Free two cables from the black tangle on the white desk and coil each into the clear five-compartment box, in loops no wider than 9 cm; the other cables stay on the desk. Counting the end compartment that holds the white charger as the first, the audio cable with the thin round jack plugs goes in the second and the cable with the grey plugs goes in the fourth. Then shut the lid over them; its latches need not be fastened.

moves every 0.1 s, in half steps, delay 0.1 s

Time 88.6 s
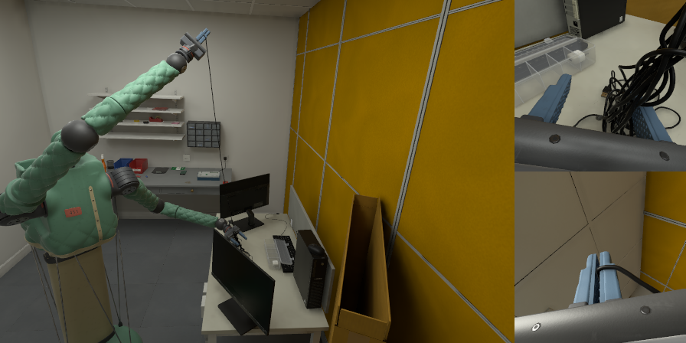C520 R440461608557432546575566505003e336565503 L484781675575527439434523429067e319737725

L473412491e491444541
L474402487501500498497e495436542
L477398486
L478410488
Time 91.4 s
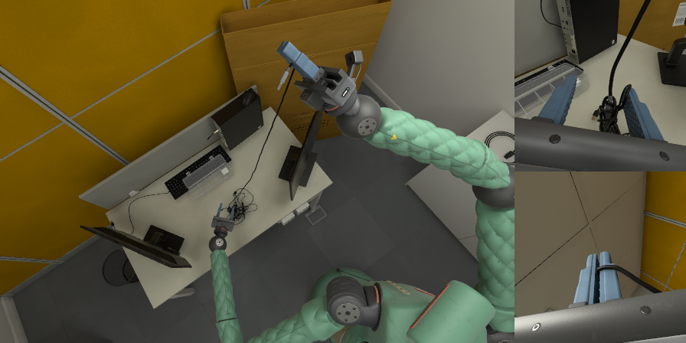C570 R501606341431432525457566562003e645710307 L427899341514527595595524480055e453862168

hold
hold
hold
hold
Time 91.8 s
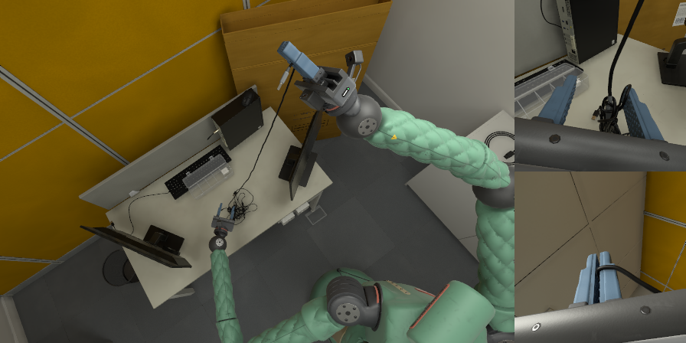C570 R501606341431432525457566562003e645710307 L427899341514527595595524480055e453862168

hold
hold
L503496494500500500538
R506492494 L510496482
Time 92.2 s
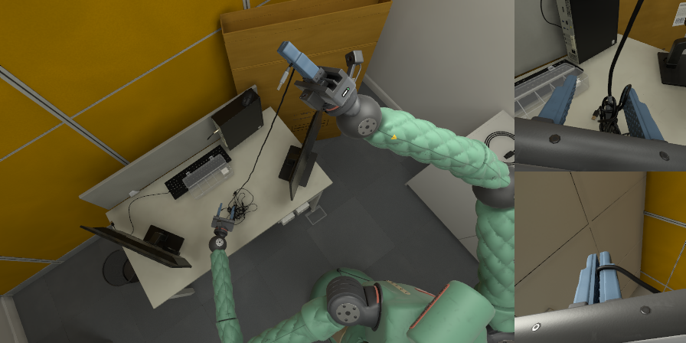C570 R501606341431432525457566562003e645710307 L427899341514527595595524480055e453862168

R504486493 L517494469
R506482492 L522492462
R506482492 L520488461
R506488494 L519482462e510490476
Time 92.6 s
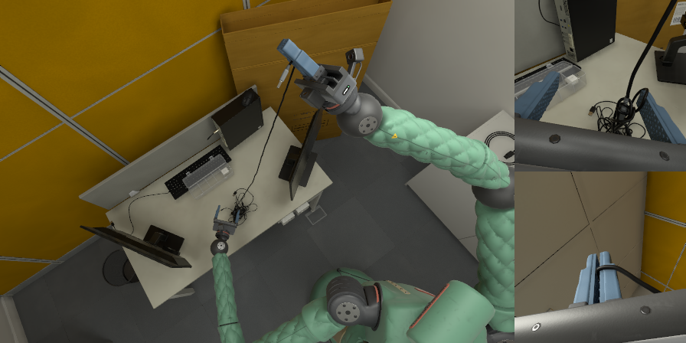C570 R501604341431432525457566562003e644709306 L430898335513527595595524480093e457861161

R503494497 L517474466500500500494e500474477
L516466473e495468483
L516458479500502500484e493470487
L517450489e487468493
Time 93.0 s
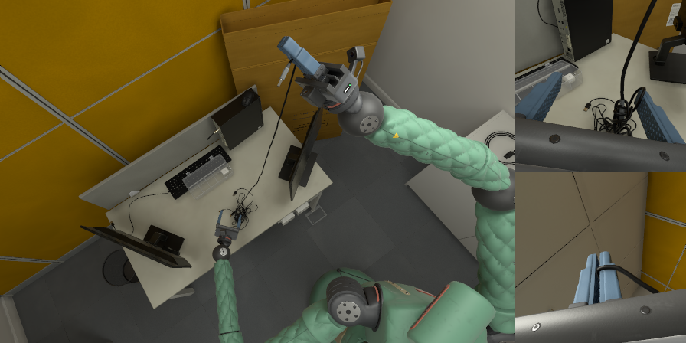C570 R501603341431432525457566562003e643709306 L433893329513527595595524480078e456853155

L517446495501500499500e484466498
L511462497
hold
hold
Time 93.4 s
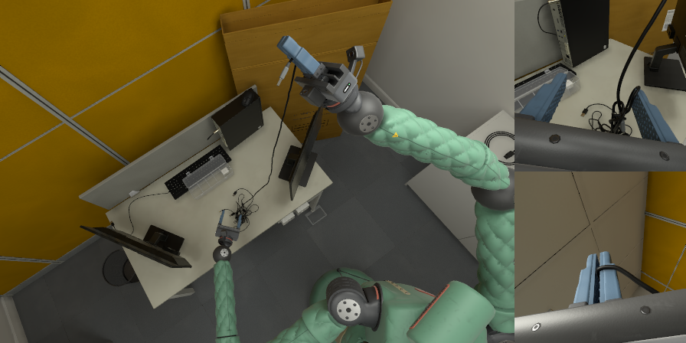C570 R501603341431432525457566562003e644709306 L436885328514527595595524480077e454847154

hold
hold
hold
hold
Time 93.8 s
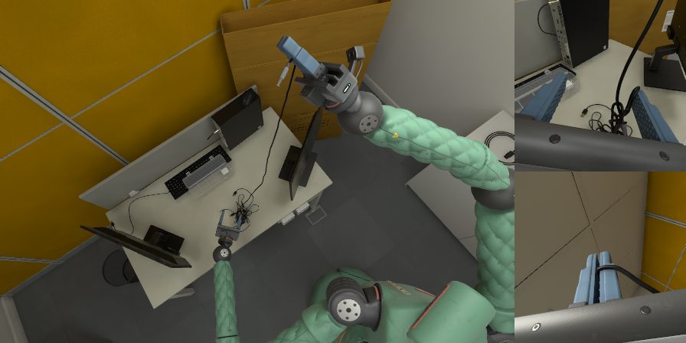C570 R500603341431432525457566562003e643709306 L436885328514527595595524480077e455847154

R504496496
hold
hold
hold
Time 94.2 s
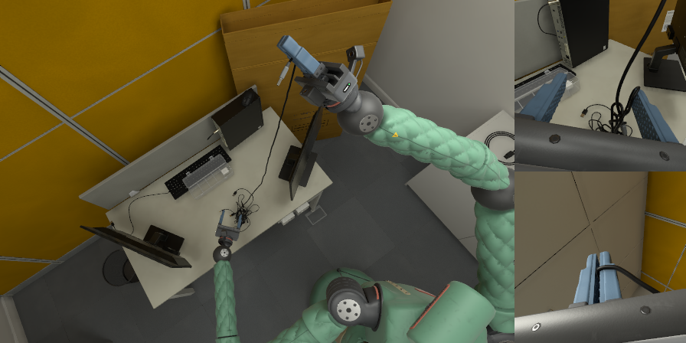C570 R501603342431432525457566562003e643710306 L436885328514527595595524480077e455847154

hold
hold
hold
hold
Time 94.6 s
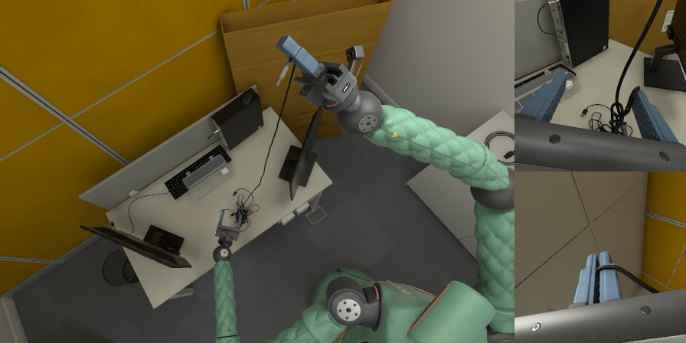C570 R500603342431432525457566562003e643710306 L436885328514527595595524480077e455847154

hold
hold
hold
hold
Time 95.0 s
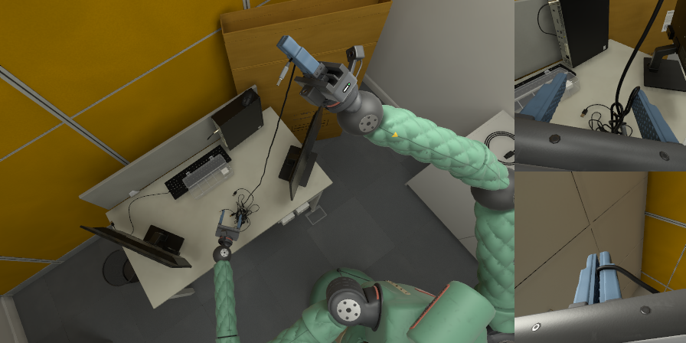C570 R500603342431432525457566562003e643710306 L436885328514527595595524480077e455847154

hold
hold
hold
hold
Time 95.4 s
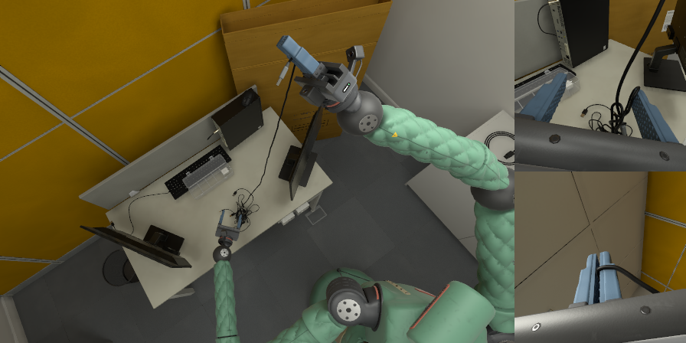C570 R500603342431432525457566562003e643710306 L436885328514527595595524480077e455847154

hold
hold
hold
hold
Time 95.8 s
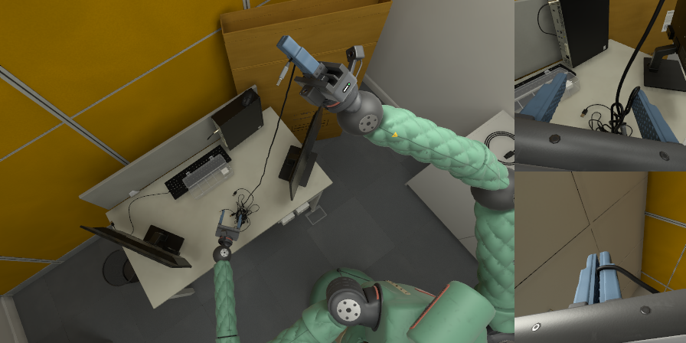C570 R500603342431432525457566562003e643710306 L436885328514527595595524480077e455847154

R504498493 L500496500500500500497
R504500493 L487504518497500497497
R503504494 L474512539496498493500
R501506496 L467516549496498490500
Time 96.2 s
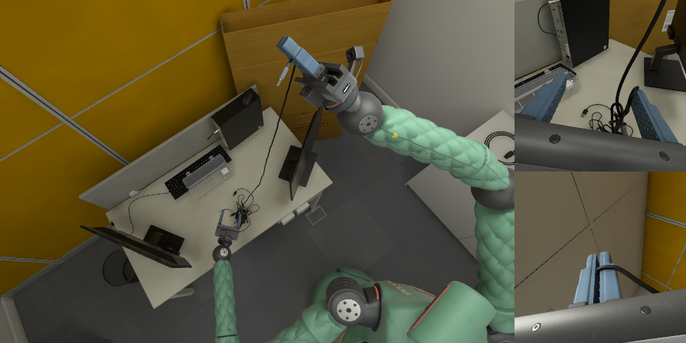C570 R501604341432432525457566562003e643710306 L434886331514528595595522479074e451847158

R500506497 L465516550496498490497
R503504494 L467516549494498491500
R506504492 L468514548494498491500
R507504490 L468514548496498490500
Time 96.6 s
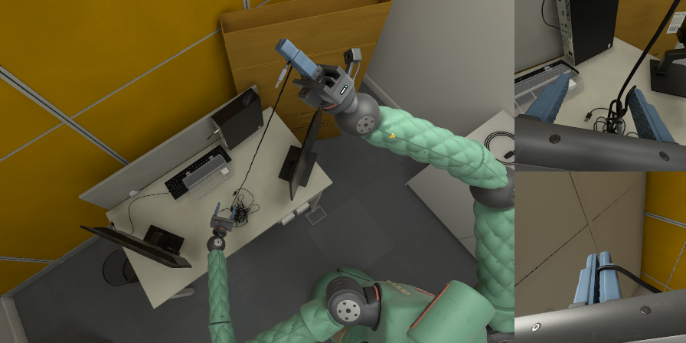C570 R500606342431432525457566562003e644711307 L426891342515530594597514480071e444847170

R506504492e480510503 L467514546496498490497e467502569
R504504493 L467514549494498491500e465496570
R503504494 L468516548493496490500e471502570
R501508496 L471520542494496491500e479512565
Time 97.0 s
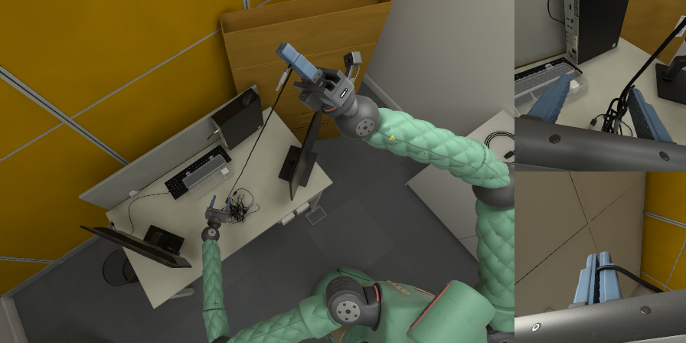C570 R500608342432432525457566562003e645711307 L419895353516532593598506481068e438847183

R503510494 L474522536493496490500
R504516493 L483532522485492479500
R504518493 L491538511476486467497
R504518493503500500500 L497546500472482463500
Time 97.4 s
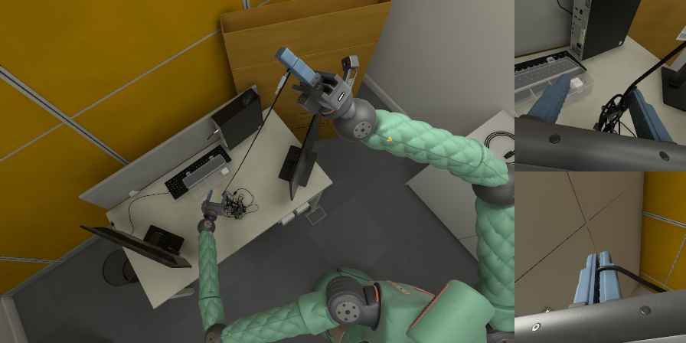C570 R499612342432432525457566562003e647713310 L414901361517538591599491485069e432840193

R504520493 L500548494469480460500
R503522494 L502550487468478461500
R501520496 L504548482471478464500e474442556
R503510494 L503540469478484474500e488476528
